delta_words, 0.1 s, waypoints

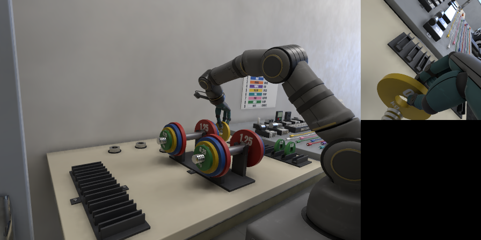R 188 175 891, 0 100 0, 82 0 58, 6, tips 12 29 104, 19 48 105, 4 48 106. Base. Camera 301, 1 18 98, 100 -4 0

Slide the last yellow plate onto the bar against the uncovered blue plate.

R left 10 up 2 near 5 ccw 1 close 6t502521491i499489496m500489494 B500499500
